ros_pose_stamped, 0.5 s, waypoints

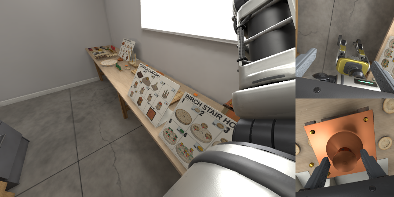R 111 -659 1077, -1 0 -100, -100 0 1, 62. L 305 152 1414, 0 0 -100, 0 -100 0, 110. Base. Head -35 40. Camera 110 -49 1371, 63 -44 -64, -57 -82 0
right_pose: {position: {x: 0.1113, y: -0.6593, z: 1.0771}, orientation: {x: 0.705, y: -0.709, z: -0.003, w: 0.001}}
right_gripper: {position: 0.0622}
left_pose: {position: {x: 0.3052, y: 0.1522, z: 1.4140}, orientation: {x: -1.000, y: 0.000, z: 0.001, w: 0.000}}
left_gripper: {position: 0.1100}
base: {forward: 0.0000, left: 0.0000, turn_left: 0.000}
head: {pan: -0.609, tilt: 0.696}

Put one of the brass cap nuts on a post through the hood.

right_pose: {position: {x: 0.1045, y: -0.6549, z: 1.1114}, orientation: {x: 0.706, y: -0.708, z: -0.004, w: 0.003}}
left_pose: {position: {x: 0.3052, y: 0.1523, z: 1.4141}, orientation: {x: -1.000, y: 0.000, z: 0.001, w: 0.000}}
